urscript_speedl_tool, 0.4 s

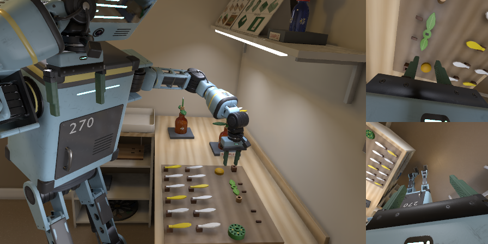R -221 213 613, 0 100 0, -56 0 -83, 110. L 263 622 1130, -1 100 2, -98 -1 -21, 40. Base. Camera 733, 3 36 93, 100 -7 0

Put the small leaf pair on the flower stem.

speedl(in_tool([0.000, 0.000, 0.000, 0.00, 0.00, 0.00]), a=5) # right
rq_move(0) # right
speedl(in_tool([0.120, -0.024, 0.111, 0.01, 0.00, 0.22]), a=5) # left
rq_move(161) # left
set_base([0.000, 0.000, 0.000])
